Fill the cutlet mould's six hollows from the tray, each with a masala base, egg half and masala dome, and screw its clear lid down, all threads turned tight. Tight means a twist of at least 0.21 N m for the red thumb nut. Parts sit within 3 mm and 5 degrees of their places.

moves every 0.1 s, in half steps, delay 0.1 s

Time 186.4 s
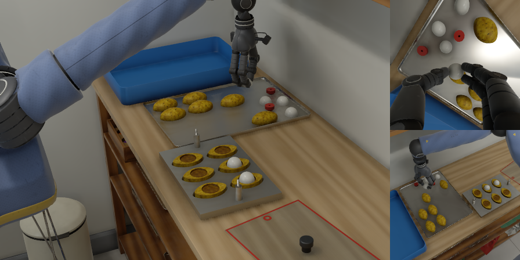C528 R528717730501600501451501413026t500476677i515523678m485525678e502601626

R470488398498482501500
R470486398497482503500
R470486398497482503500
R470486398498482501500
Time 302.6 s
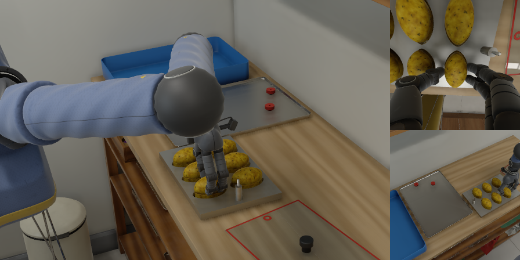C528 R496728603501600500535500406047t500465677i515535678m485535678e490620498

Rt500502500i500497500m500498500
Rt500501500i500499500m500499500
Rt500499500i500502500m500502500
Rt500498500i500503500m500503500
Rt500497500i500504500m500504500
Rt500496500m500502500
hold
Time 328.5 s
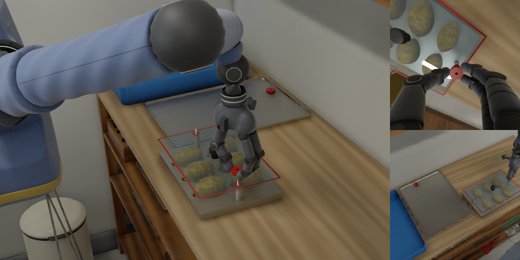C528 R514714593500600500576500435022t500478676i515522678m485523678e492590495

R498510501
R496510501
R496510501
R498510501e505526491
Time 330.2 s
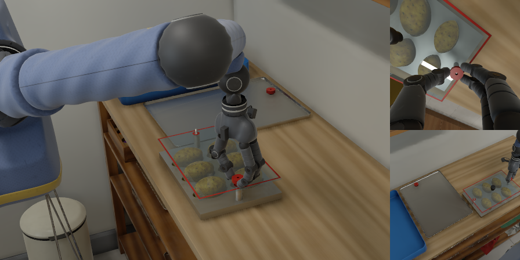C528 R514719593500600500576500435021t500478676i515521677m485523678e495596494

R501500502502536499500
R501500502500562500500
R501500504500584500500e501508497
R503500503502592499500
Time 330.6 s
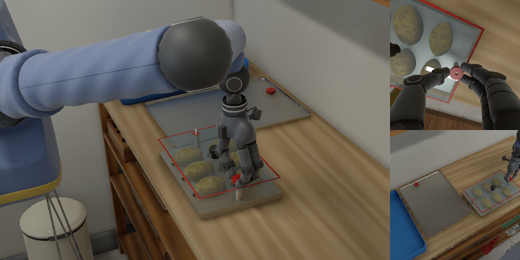C528 R514719593500600500549500413021t500478676i515521677m485523678e495597494

R503500503502594499500e499510492
R503500501502596499500
R503500501500596500500
R503500501502596499500e498510494
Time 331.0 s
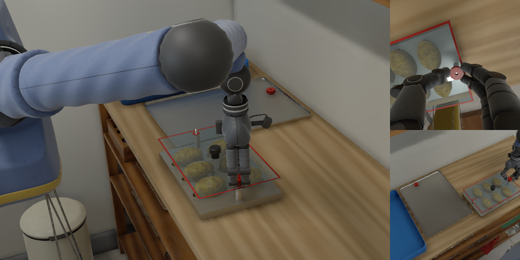C528 R515719593500600500481500402021t500478676i515521677m485523678e495599493

R503500501502594499500
R503500501502594499500
R502500499502594499500e498514490
R502500499502596499500
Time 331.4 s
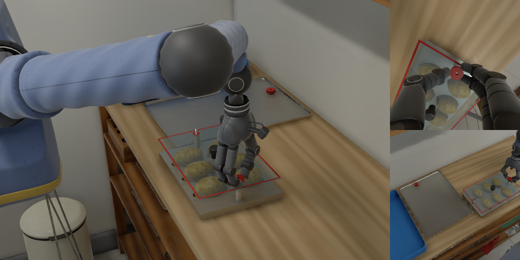C528 R515720592500600500421500438021t500479676i515522678m485523678e495600492

R502500499502596499500e496512489
R501500497500596500500
R499500498500594500500e497510493
R500500500501594497500
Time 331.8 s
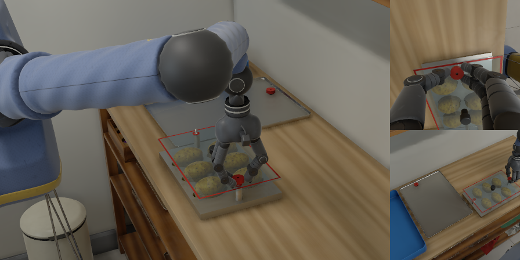C528 R515720591499600500400499505021t500479676i515522678m485524678e495602491

R499500498501594497500e496512491
R499500498500596500500
R498500501500596500500e500510494
R498500501500596500500
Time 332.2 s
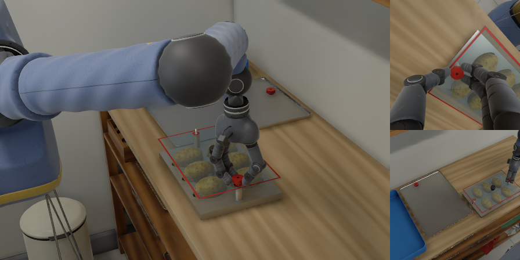C528 R515720591500600500428500569021t500479676i515522678m485524678e494603490

R498500501500596500500e498508494
R498500501499596498500
R498500501499596498500e499506498
R498500501500596500500
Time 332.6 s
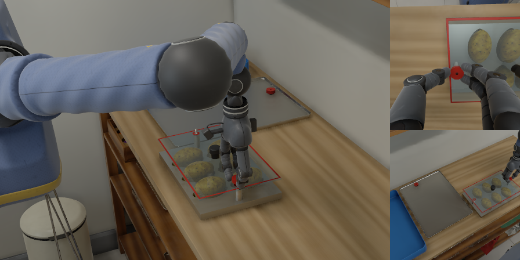C528 R514720591500600500490500600021t500479676i515522678m485523678e494604489

R499500503500596500500
R499500503500594500500e501508497
R499500503500594500500
R499500503500596500500e501508497
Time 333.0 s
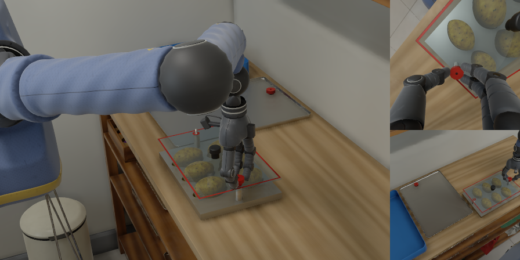C528 R513720591500600500558500582021t500479677i515522678m485523678e495605489

R499500503500592500500
R499500503500572500500e500504500
R499500503500548500500
R498500501500526500500
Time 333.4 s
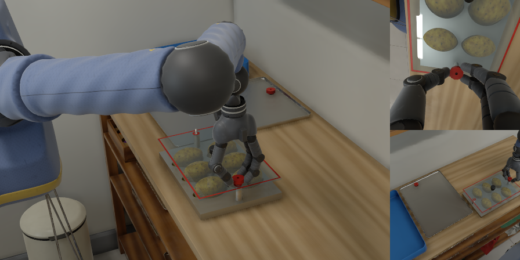C528 R513720592500600500593500536021t500478677i515521678m485523678e495606490

hold
hold
R502496499t500513495i500491497m500488496
R504492500500496500500t500504499i500497499m500496499
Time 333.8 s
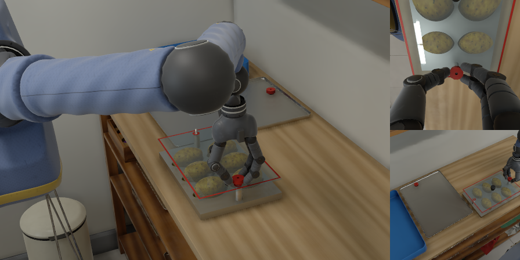C528 R513720592500600500596500529021t500478677i515521678m485523678e495606490

R504492500499482498500t500499500i500501500m500501500
R502494499499466498500t500499500i500503500m500503500
R502494499499440498500t500499499i500504500m500505500e496496495
R502496499500418500500t500498499i500505500m500505500
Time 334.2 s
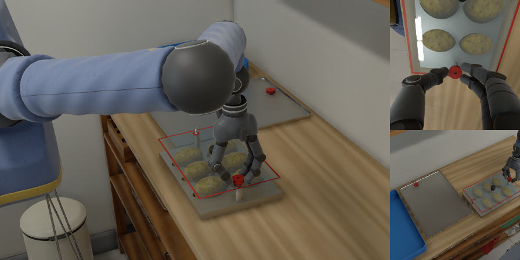C528 R514719592500600500588500547026t500474678i515523678m485524678e495605490

R498496501500408500500t500496499i500505500m500504500e496500495
R498498501499408498500t500496499i500503500
R498496501499408498500t500498500e497500497
R498496501497408499500
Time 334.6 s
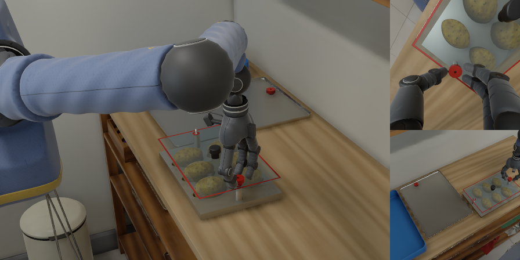C528 R515719592500600501539499592035t500470676i515527678m485528678e495604490

R498496501497408499500e499498498
R498498501500408500500e495494498
R500498500500408500500
R500496500499406498500
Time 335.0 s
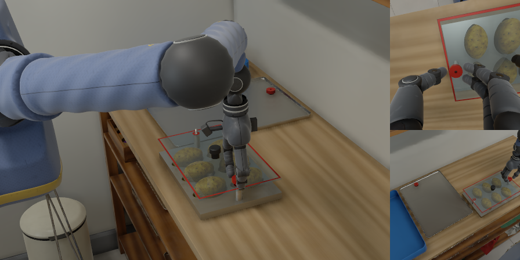C528 R515719591500600500470500595035t500470677i515527678m485528678e494603490

R499496503499408498500e499502498
R499498503497408499500
R499498503498408501500e501496502
R497498503500408500500
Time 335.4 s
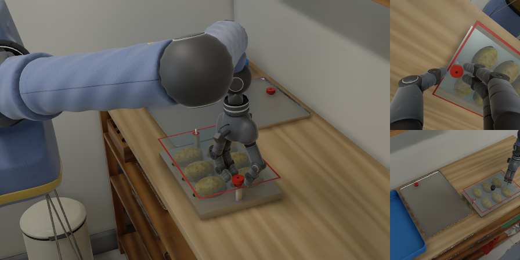C528 R515719592500600500415500553035t500470677i515527678m485528678e495602491

R497496503499408498500e497498497
R496498501499408498500
R497496503500408500500e497496499
R499496503500406500500
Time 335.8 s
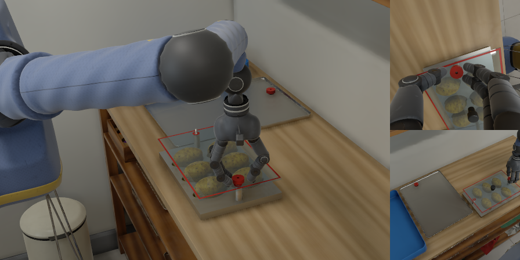C528 R515719592500600500401500485035t500470677i515527678m485528678e494601491

R499496503499404498500
R497498503499404498500e498498501
R497498503499404498500
R494496502497404499500e500498500
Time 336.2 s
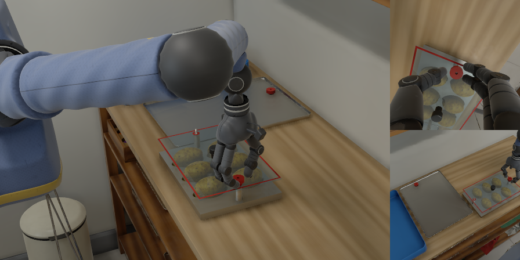C528 R515719592500600500429500430035t500470677i515527678m485528678e494600492

R494498502498402501500e499496498
R496498501500404500500
R496498501500404500500e496498495
R496496501499404498500
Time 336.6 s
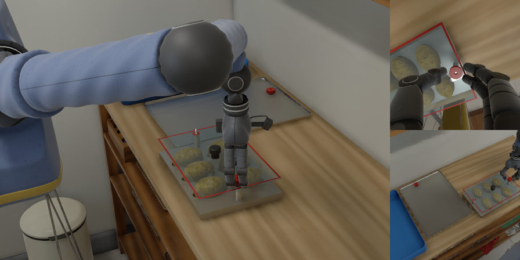C528 R515719592500600500504500400035t500470677i515527678m485528678e494598493

R496496501499406498500e497498497
R496496500500408500500
R496496501500408500500e497498497
R497498499499408498500
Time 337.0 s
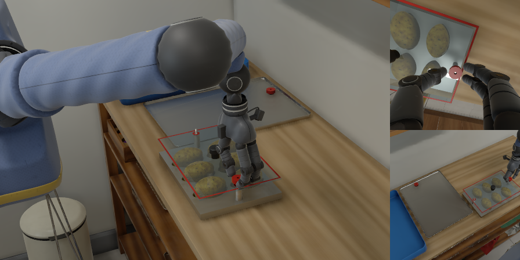C528 R514719592500600500569500427035t500470677i515527678m485528678e494597493

R497498499499422498500
R496498501498444501500e499500498
R496496501498468501500
R499496503500488500500
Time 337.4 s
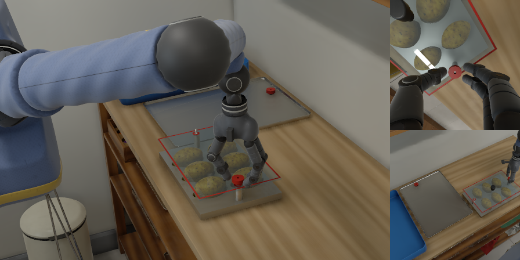C528 R514719592500600500596500471035t500470677i515527678m485528678e494596493

hold
hold
Rt500501500m500498500
Rt500505500i500496501m500494500
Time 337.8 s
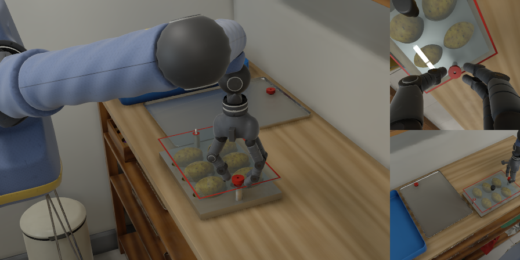C528 R514719592500600500596500473035t500471677i515527678m485528678e494596493

Ri500496500
Rt500505500i500496500m500494500
Rt500499500i500495500m500494500
Ri500495500
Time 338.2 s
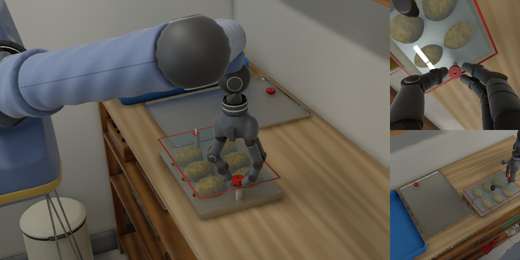C528 R514719592500600500596500473026t500474677i515523678m485521679e494596493

R498498501i500495500m500499499
Rt500505499i500500499m500498499
Rt500509498i500499499m500497499
R496498501500510500500t500507498i500500499
R497496503500526500500i500498499
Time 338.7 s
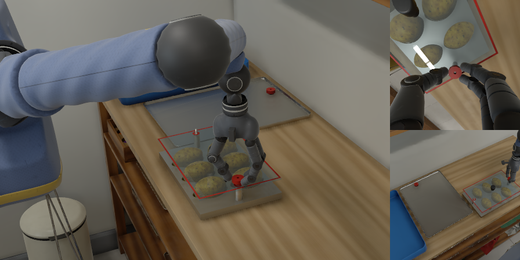C528 R514719592500600500596500470024t500474677i515521678m485521678e494596493

R499496503500550500500t500506498i500497499m500495498e499502498
R499498503500574500500t500507498i500496499m500494498
R499496503500588500500t500508498i500496499
R499496503500592500500i500495499m500493498e500508496
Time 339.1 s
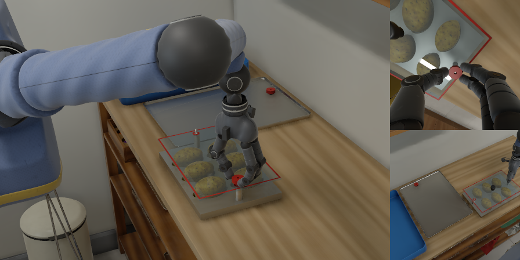C528 R514719592500600500569500428023t500475677i515521677m485521678e494597493

R499498503500592500500t500510497i500494498m500492497
R499496503500594500500
R501496502502594499500t500509497m500491497e497508493
R501496502502592499500
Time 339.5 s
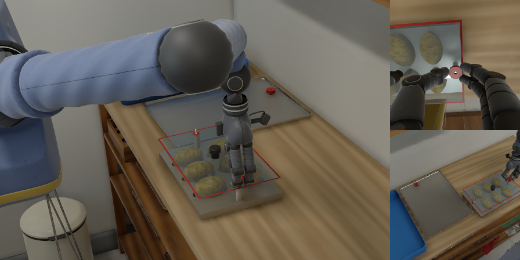C528 R515719592500600500505500400022t500476677i515520677m485521678e494598493

R499496503500592500500
R501496502500594500500e500510496
R501496502500596500500
R499496503502594499500e497510493
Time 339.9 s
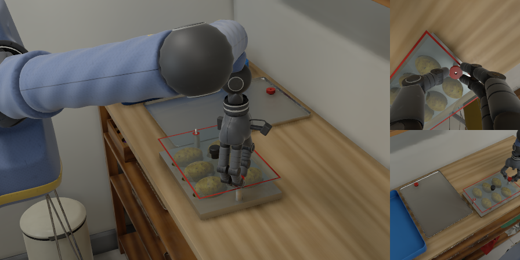C528 R515719592500600500439500421022t500476676i515521677m485521678e495599492

R501498502502594499500
R501496502500594500500
R499496503500594500500e500508496
R499498503500592500500
